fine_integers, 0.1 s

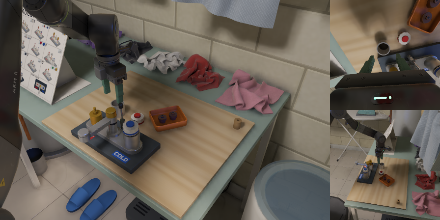R 568 335 102, -1 0 -100, -10 -100 0, 63. Base. Camera 119 -284 619, 59 52 -61, 66 -75 1
56825,33536,10242,31375,-1552,-109,6254,0,0,0

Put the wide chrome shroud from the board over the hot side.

58093,33816,8846,31425,506,-87,6254,1,-13,-2
